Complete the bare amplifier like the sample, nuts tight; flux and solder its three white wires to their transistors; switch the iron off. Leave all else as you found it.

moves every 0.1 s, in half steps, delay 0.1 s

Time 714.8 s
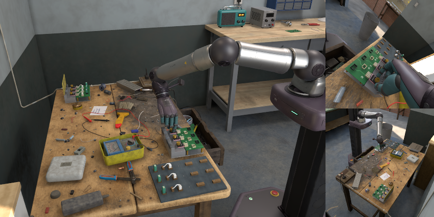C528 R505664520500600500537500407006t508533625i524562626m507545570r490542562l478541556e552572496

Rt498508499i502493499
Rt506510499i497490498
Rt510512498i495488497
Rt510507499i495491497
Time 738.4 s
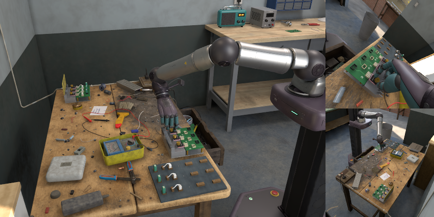C528 R505664520500600500537500407000t506539624i526556625m507545570r490542562l478541556e552572496

Rt510508499i495491497
hold
Rt511508498i497491496
Rt510509497i496490496
Rt510510496
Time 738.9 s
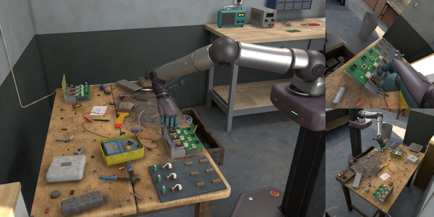C528 R505664520500600500537500407000t508538625i523557626m507545570r490542562l478541556e552572496

Rt510511496i496489496
Rt510512496
hold
Rt508513495
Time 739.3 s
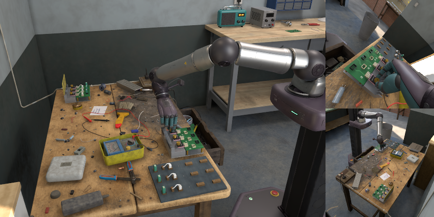C528 R505664520500600500537500407001t512536625i517559626m507545570r490542562l478541556e552572496

Rt504499500i499501500
Rt504496500i499504500
Rt503496500i499505500
Rt498497499i502503499
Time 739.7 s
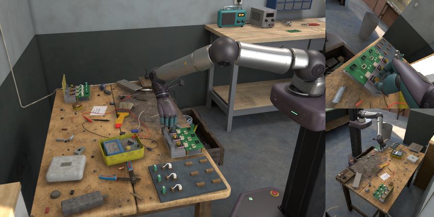C528 R505664520500600500537500407005t515534625i516561626m507545570r490542562l478541556e552572496

Rt492500500i507500500
Rt488504500i510496500
Rt490506500i510495500
Rt496507499i504493499
